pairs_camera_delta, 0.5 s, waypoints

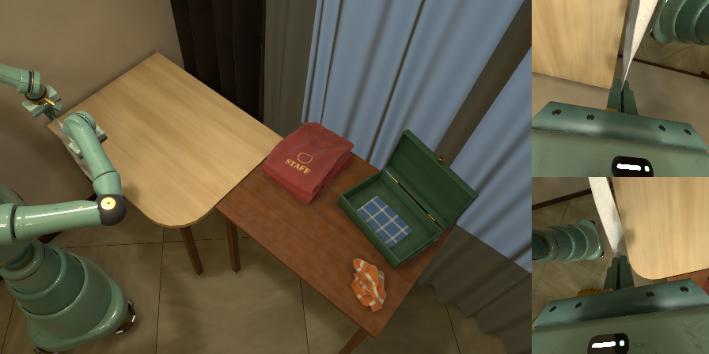R -593 -83 1480, -15 34 93, 67 -66 35, 2. L -785 -225 1568, -10 39 92, -67 66 -35, 2. Base. Camera 1615, 2 -54 -84

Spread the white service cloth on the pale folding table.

R: position x=-1 y=+18 z=+28 rotation rx=-0.1 ry=+0.3 rz=+0.0 grip=-2 | L: position x=-1 y=+17 z=+28 rotation rx=-0.2 ry=+0.4 rz=-0.1 grip=-1 | base forward=+0 left=+0 turn_left=+0.0
